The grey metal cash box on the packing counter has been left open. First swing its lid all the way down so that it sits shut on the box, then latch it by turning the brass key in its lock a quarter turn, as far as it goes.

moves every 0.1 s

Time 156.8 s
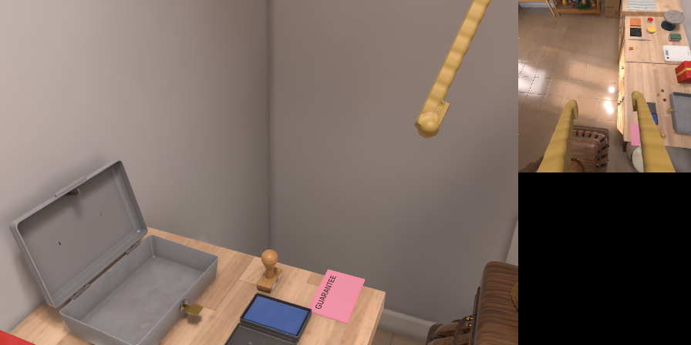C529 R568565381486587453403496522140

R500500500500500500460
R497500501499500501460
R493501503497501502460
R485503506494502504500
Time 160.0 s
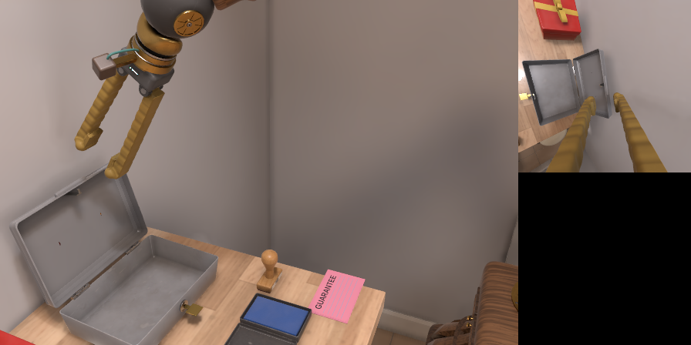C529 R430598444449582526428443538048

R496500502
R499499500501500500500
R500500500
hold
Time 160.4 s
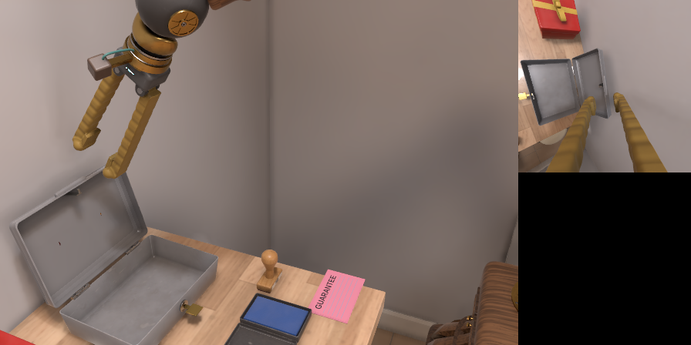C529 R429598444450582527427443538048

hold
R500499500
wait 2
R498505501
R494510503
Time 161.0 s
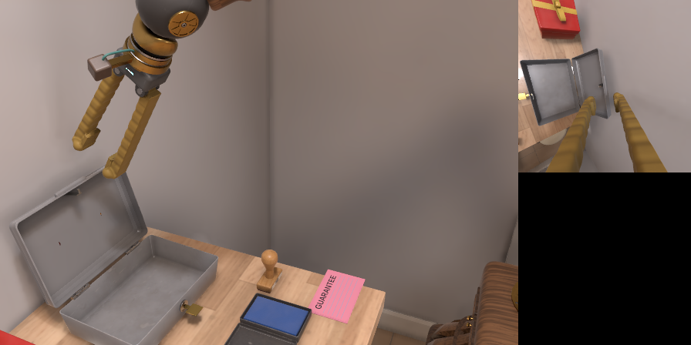C529 R429599444449582527427443538048

R490518505
R488523506
R489522505
R491517504
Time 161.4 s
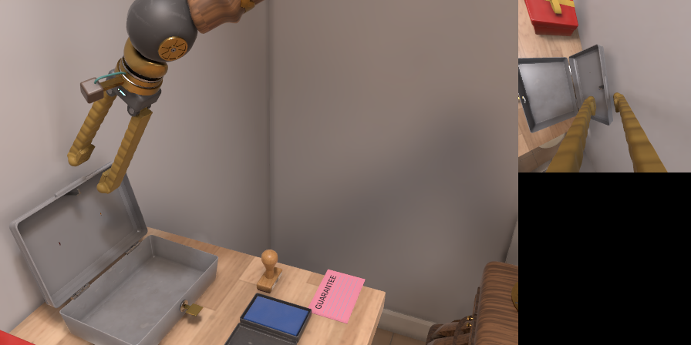C529 R424608447450582527427443538048

R493513504
R495510503
R497509502
R499509501
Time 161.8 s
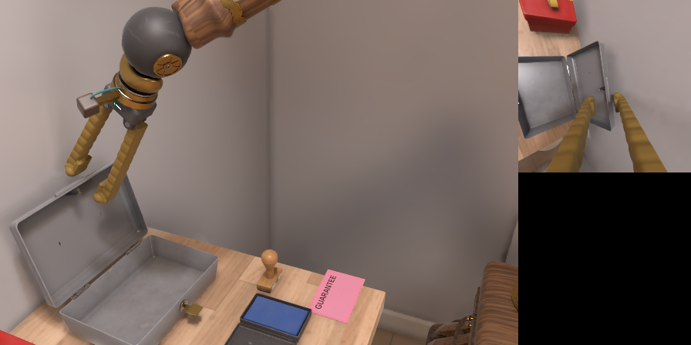C529 R422613448449582527427443538048

R503507499500500502500
R507504496501500503500
R513500493503500505500
R519499491504500506500
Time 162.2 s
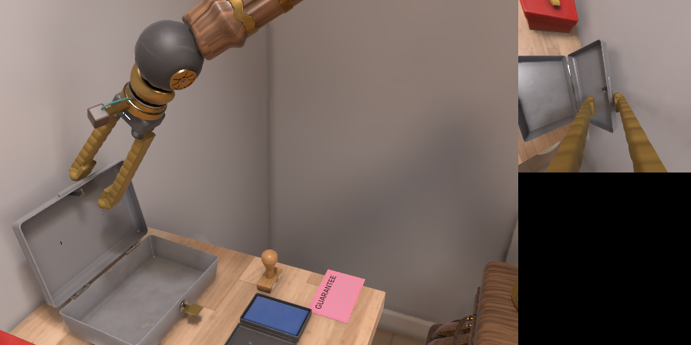C529 R425615446445579529430438537048

R522498489504500507500
R522498489504500507500
R522499488504500507500
R522501489503500507500
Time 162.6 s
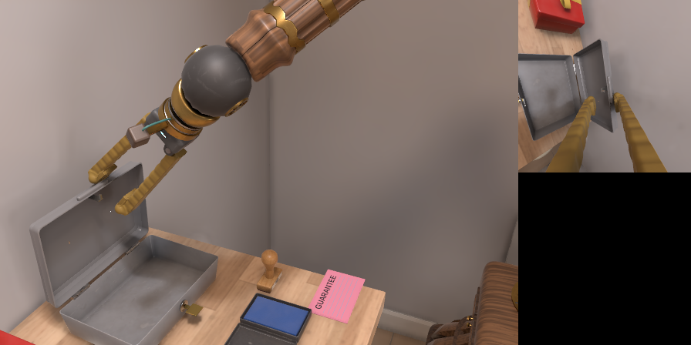C529 R434614441437570534438428532048

R521502489503500507500
R518503491503500506500
R515504492503500505500
R513504494502500505500
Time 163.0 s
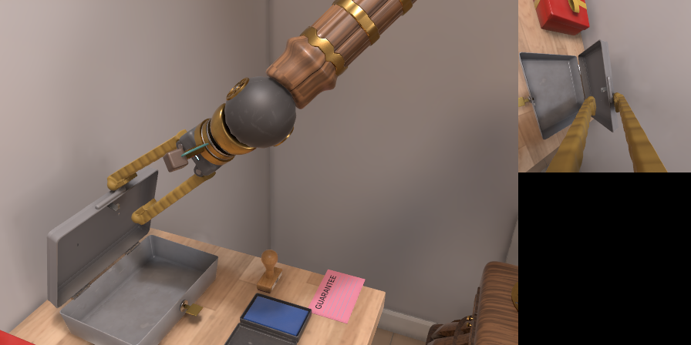C529 R442616437430561537446421528048

R513504494502500504500
R513504494502500504500
R513506494502500504500
R514508493502500503500
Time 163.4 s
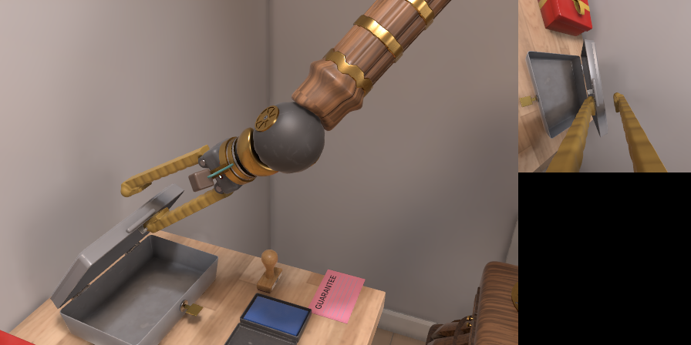C529 R448618434426555539452416526048

R517513491
R520519490500500499500
R519524490499500498500
R517528492499501498500
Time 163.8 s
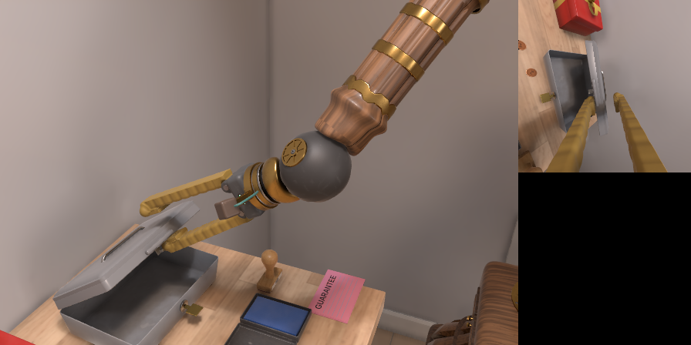C529 R456626430425554539452416525048

R513527494499501498500
R510524495499500498500
R507521496499500498500
R506518497499500498500
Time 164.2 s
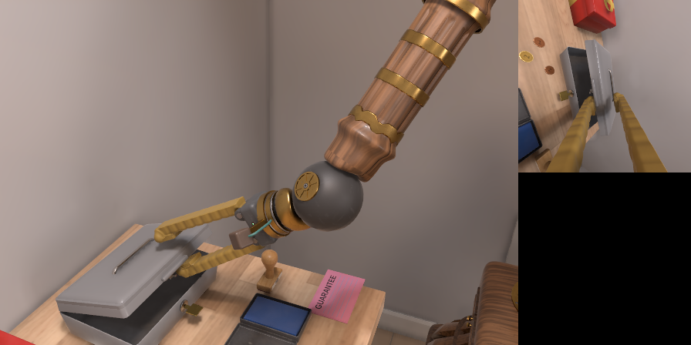C529 R461637427427556539450417526048

R505514498
R505510498
R506507498
R507504497
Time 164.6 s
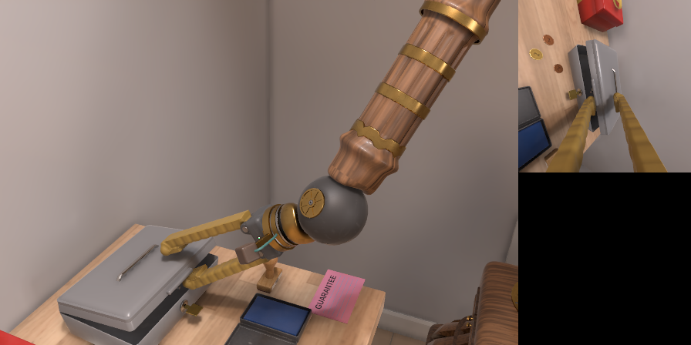C529 R463643426427557538450418527048

R507504496
R507504496
R507504496
R507503496
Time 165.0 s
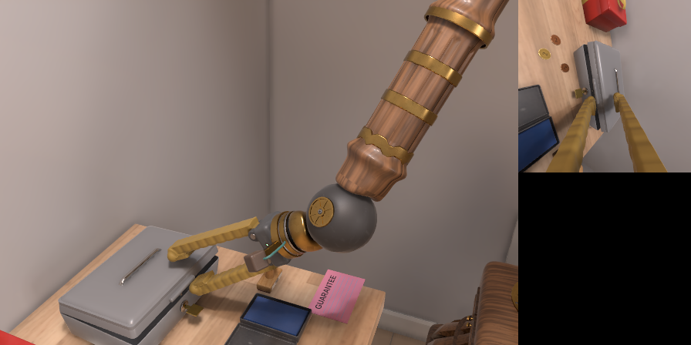C529 R466645425427557538450418527048

R508502496
R508501497
hold
R501500499
